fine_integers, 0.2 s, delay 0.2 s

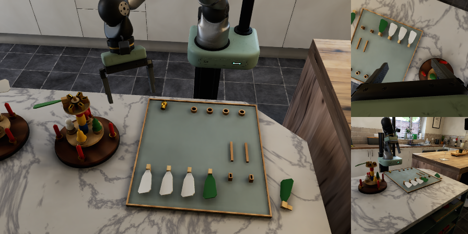R 675 -237 1128, 33 17 -93, 45 -89 0, 110. Base. Camera 1304 -61 1699, -69 -6 -72, -9 100 0
67497,-23663,112847,-29226,-6896,-5575,10974,0,0,0

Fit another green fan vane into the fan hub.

69893,-15175,109872,-27829,-8854,-6435,10974,-1,-19,0
